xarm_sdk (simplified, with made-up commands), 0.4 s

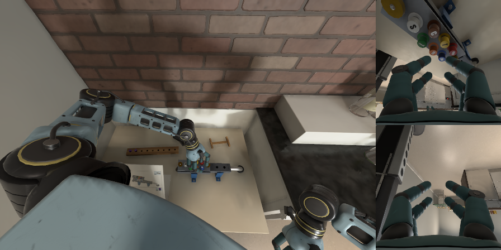R 191 -268 1063, -61 -20 -76, 31 -95 0, 26, tips 18 -21 131, 19 21 131, -19 20 131, -19 -21 131. L 344 101 999, -10 -41 -91, 97 -24 0, 26, tips 18 21 131, 19 -21 131, -19 -20 131, -19 20 131. Base. Camera 117 37 1617, 52 31 -80, 50 -86 0
right.set_servo_cartesian([190.6, -267.8, 1063.1, 179.8, 40.2, 17.7])
right.set_gripper_position(196)
right.move_thumb(18.0, -20.8, 131.3)
right.move_index(18.6, 21.1, 131.2)
right.move_middle(-18.6, 20.4, 130.8)
right.move_ring(-18.6, -20.6, 130.8)
left.set_servo_cartesian([344.4, 100.6, 999.2, 179.8, 24.8, 75.8])
left.set_gripper_position(200)
left.move_thumb(18.1, 21.4, 130.5)
left.move_index(18.6, -21.1, 131.1)
left.move_middle(-18.6, -20.4, 130.7)
left.move_ring(-18.6, 20.3, 130.9)
base.move(0.0, 0.0, 0.0)

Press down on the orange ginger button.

right.set_servo_cartesian([190.9, -268.0, 1063.0, 179.9, 40.2, 17.7])
right.move_index(18.6, 21.6, 131.5)
right.move_middle(-18.6, 20.1, 130.6)
right.move_ring(-18.6, -20.7, 130.8)
left.set_servo_cartesian([334.2, 102.6, 997.2, 180.2, 25.1, 76.0])
left.set_gripper_position(197)
left.move_thumb(18.2, 21.2, 130.5)
left.move_index(18.6, -20.8, 131.1)
left.move_middle(-18.6, -20.5, 130.7)
left.move_ring(-18.6, 20.4, 130.9)
